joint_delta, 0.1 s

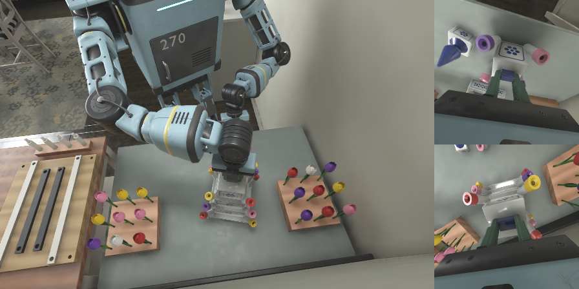R joints 90 16 -80 64 -102 92 -93, 568 -110 259, -2 1 -100, 65 76 -1, 33. L joints 43 25 -72 111 20 -83 51, 364 46 82, 35 -14 -92, 39 92 1, 25. Torso joints 503. Base. Camera 772 -265 853, -47 25 -85, 52 86 -3

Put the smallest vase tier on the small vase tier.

R494500497500497494500467 L500499500499500500501475 B500500500
